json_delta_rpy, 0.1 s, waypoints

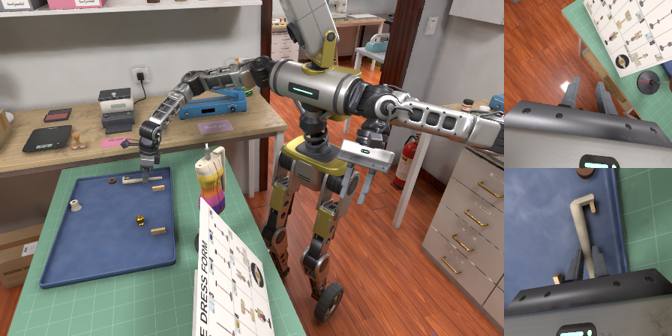R 494 -440 19, 21 -14 -97, -56 -83 0, 17. L 369 332 281, 49 9 -87, 18 -98 0, 31. Base. Camera 948 556 751, -60 -57 -56, -68 73 0

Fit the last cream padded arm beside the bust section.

{"right": {"position": {"x": 0.5, "y": 0.4, "z": 0.5}, "rotation": {"roll": 0.0, "pitch": 0.0, "yaw": 0.1}, "grip": 0.10}, "left": {"position": {"x": -0.4, "y": -0.1, "z": 0.3}, "rotation": {"roll": 0.2, "pitch": 0.1, "yaw": 0.0}}}
